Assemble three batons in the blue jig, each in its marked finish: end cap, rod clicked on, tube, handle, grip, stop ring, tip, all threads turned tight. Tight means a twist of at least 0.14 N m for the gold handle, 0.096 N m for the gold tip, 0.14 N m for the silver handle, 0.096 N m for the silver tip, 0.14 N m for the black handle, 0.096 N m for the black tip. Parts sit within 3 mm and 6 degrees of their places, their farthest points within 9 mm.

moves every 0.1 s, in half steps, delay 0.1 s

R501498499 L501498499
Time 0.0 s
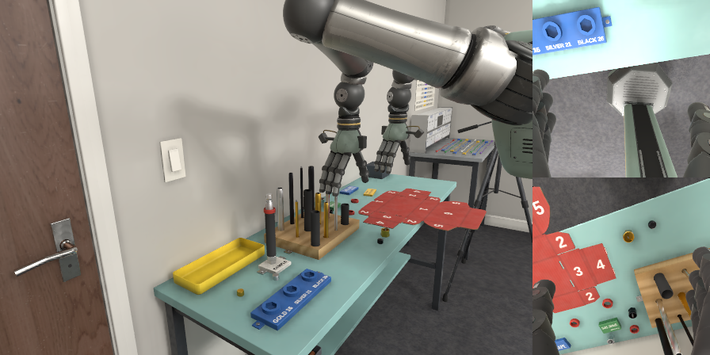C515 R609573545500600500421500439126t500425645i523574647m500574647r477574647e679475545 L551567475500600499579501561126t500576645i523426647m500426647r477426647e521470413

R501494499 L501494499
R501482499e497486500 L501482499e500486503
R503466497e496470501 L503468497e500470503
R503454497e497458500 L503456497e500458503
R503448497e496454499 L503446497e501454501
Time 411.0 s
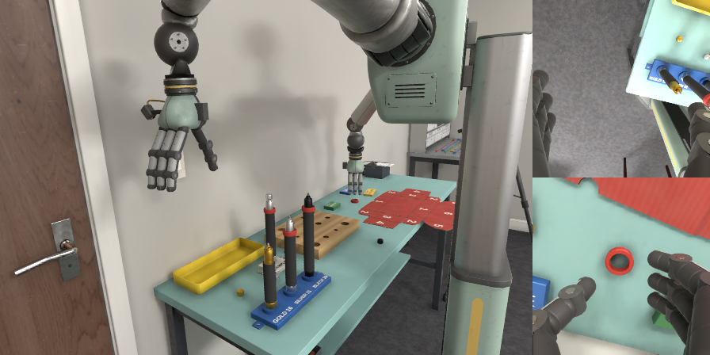C515 R599624643500600500478500402050t500466645i523533646m500534647r477533646e625493601 L460540413500600499548501588126t500576645i523426647m500426647r477426647e497456352

hold
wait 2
R500498497
R500498494
hold
hold
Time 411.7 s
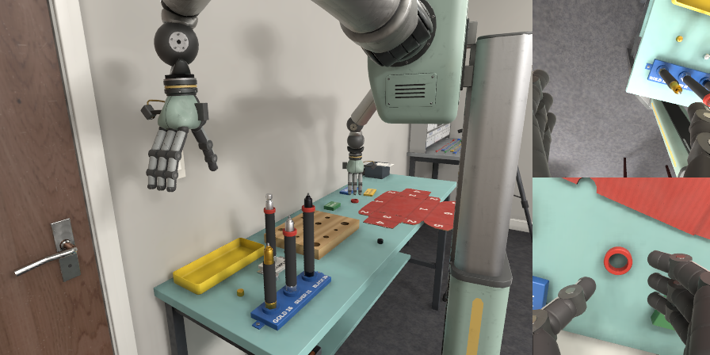C515 R598624642500600500478500402050t500466645i523533646m500534647r477533646e625493601 L460540413500600499548501588126t500576645i523426647m500426647r477426647e497456352

hold
R500504500
R501514501
R503524500
R503532503
R501536501
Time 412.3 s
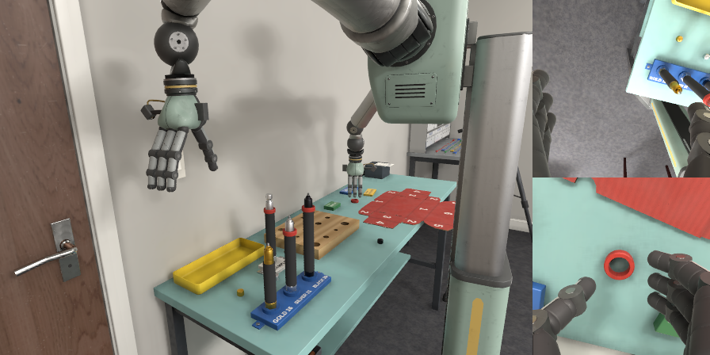C515 R598631643500600500478500402050t500466645i523533646m500534647r477533646e621497600 L460540413500600499548501588126t500576645i523426647m500426647r477426647e497456352

R501534499
R503526497
R501516499
R503506500
hold
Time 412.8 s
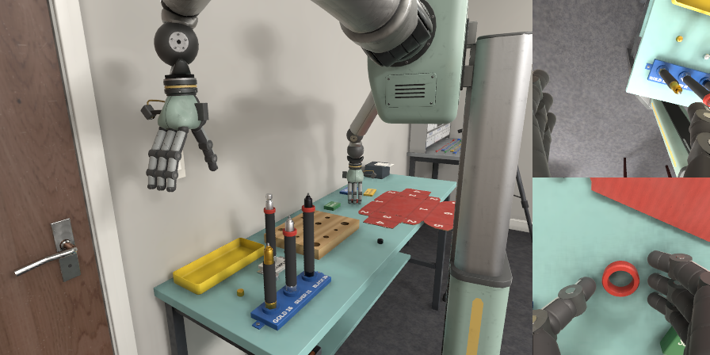C515 R599636643500600500478500402050t500466645i523533646m500534647r477533646e618503599 L460540413500600499548501588126t500576645i523426647m500426647r477426647e497456352

R501498499
hold
Rt500501500i500498500m500498500r500499500
R500498497t500505500i500495500m500495500r500495500
R500500497500502500500t500508500i500492500m500492500r500492500
Rt500511500i500490500m500489500r500489500
R501498499500498500500t500501500i500499500m500499500r500499500
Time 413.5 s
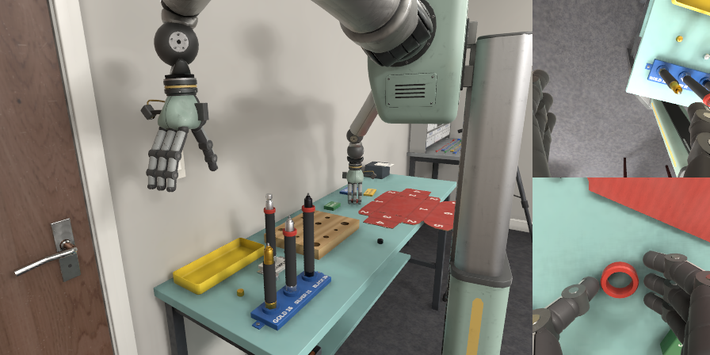C515 R598636643500600500477500403037t500472645i523526647m500527647r477526646e617503599 L460540413500600499548501588126t500576645i523426647m500426647r477426647e497456352

Rt500506499i500497500m500497500r500498500
R501500499t500509498i500496499m500495499r500497499
Rt500511497i500494499m500493499r500494499
Ri500495499m500492499
Rt500508498i500496499m500491498r500496499
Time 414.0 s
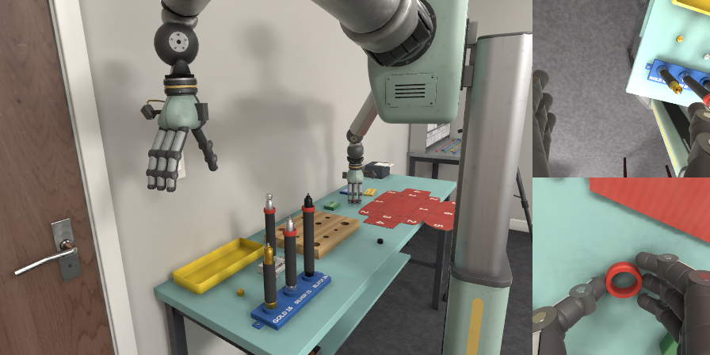C515 R598636643500600500478500402031t500477644i523520646m500526647r477521646e617503599 L460540413500600499548501588126t500576645i523426647m500426647r477426647e497456352

R500498497m500490498
R500486497i500498500r500498500
R501472499m500489498
R503450497e537468503
R503434497e545460503
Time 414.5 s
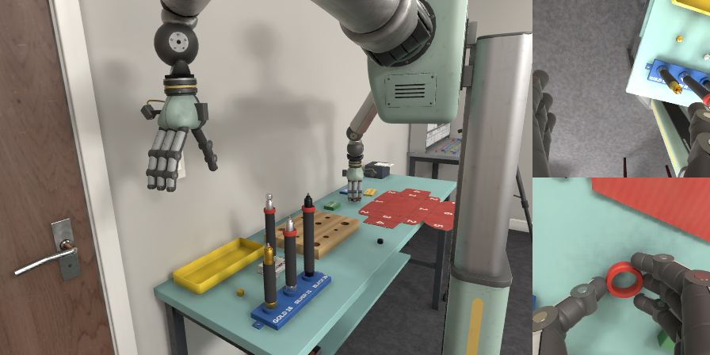C515 R598631643500600500478500402031t500478644i523518645m500527647r477519645e622498600 L460540413500600499548501588126t500576645i523426647m500426647r477426647e497456352

R504436499t500508498i500498500m500487497r500498500e537462503
R500454497e520474503
R500486500
R500512500
R500524500
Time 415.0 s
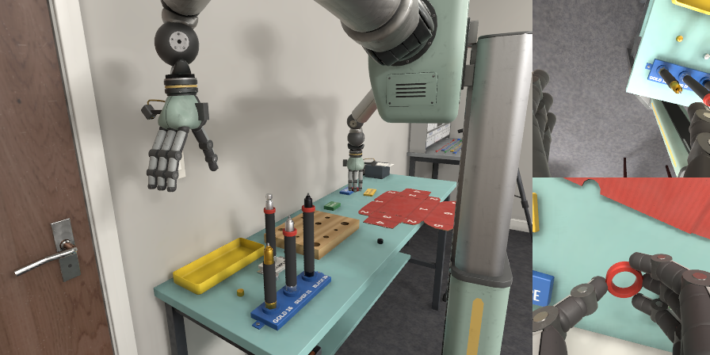C515 R598623643500600500478500402031t500478644i523516646m500527647r477517645e627493600 L460540413500600499548501588126t500576645i523426647m500426647r477426647e497455352

R501522499
R501512499
hold
hold
hold
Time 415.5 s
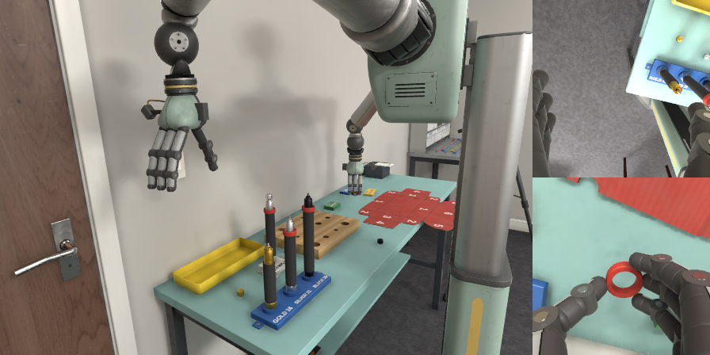C515 R598626643500600500478500402031t500478644i523516646m500527647r477517645e625495600 L460540413500600499548501588126t500576645i523426647m500426647r477426647e497456352

hold
R501498499 B497506498
B491515493
B484526488
B477536484
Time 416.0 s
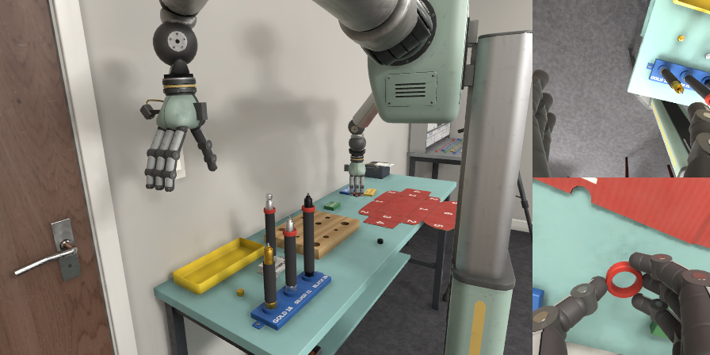C515 R602627637500600499476499403031t500478644i523516646m500527647r477517645e628495593 L459540410500600498550501587126t500576645i523426647m500426647r477426647e495456346

B473544482
Rt500509498m500486497 B469550479
B468553477
B467554476
Rt500508498m500488497 B469553477
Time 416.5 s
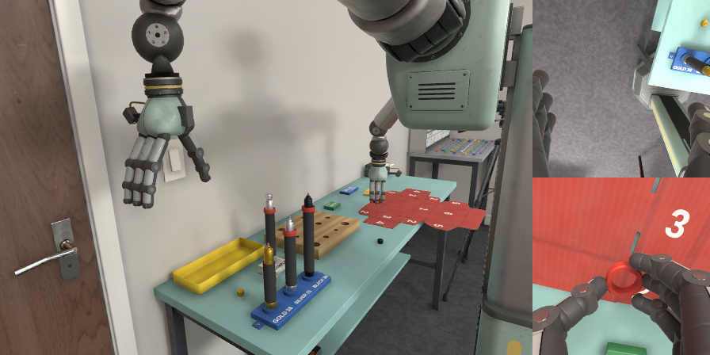C515 R618626603500600500469500405031t500478645i523516646m500527648r477517645e640495558 L457540388500600499557501582126t500576645i523426647m500426647r477426647e487455324

Rt500506498m500489497r500501500 B471548479
Rt500505498i500501500m500490497 B474543481
Rt500504499r500502500 B479535484
Rt500503499i500502500 B484525489
Rt500506498i500500499m500488497r500500501 B490515493
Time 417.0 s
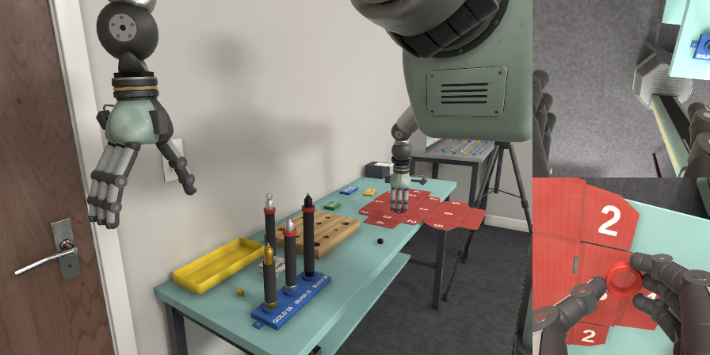C515 R628625574500600500462500407031t500477645i523518646m500526647r477518645e647496530 L453540370500600500562500578126t500576645i523426647m500426647r477426647e479455306

Rt500510497i500498500m500487497r500498500
Ri500498500m500488497
hold
Rt500509497m500488497
Rt500507498m500489497
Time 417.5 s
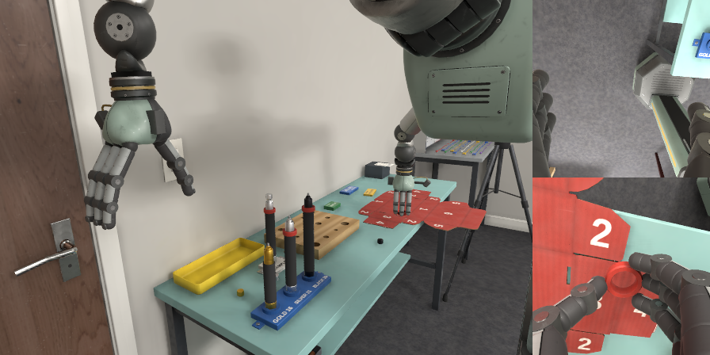C515 R629627576500600499462500408031t500478645i523516645m500526647r477517645e647496528 L453540373500600499562501578126t500576645i523426647m500426647r477426647e479455306

Rt500506498i500501500r500501500
Rm500490497
hold
Rm500488497
Rt500509498i500499500m500487497r500499500
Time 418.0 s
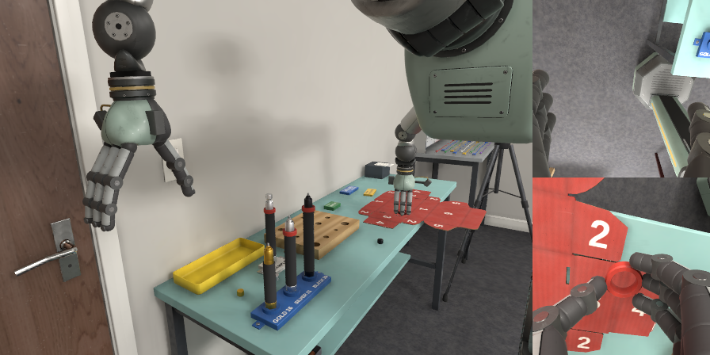C515 R629626575500600500462500408031t500477645i523517645m500526647r477517646e647495528 L453540371500600499562501578126t500576645i523426647m500426647r477426647e479455305

R501494499i500498500
R499482496
R491464494t500508498i500499500m500488498
R479442490t500506498i500501500m500489498r500501500
R459424485500498500500t500504499m500490498r500502501
